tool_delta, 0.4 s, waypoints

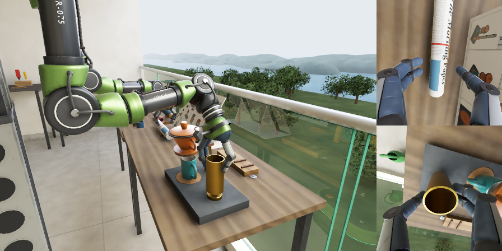R 81 326 605, 0 100 0, -70 0 72, 48, tips 0 -32 145, 12 33 147, -12 33 146. L -142 379 1231, -10 96 26, 92 0 38, 65, tips 0 42 145, 12 -40 146, -12 -40 146. Base. Camera 471, 0 31 95, 100 1 0

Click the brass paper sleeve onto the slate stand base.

R500501505500500501485t500524493i500479495m500479495 L500500500500500500501t500500500i500500500m500500500 B500500500
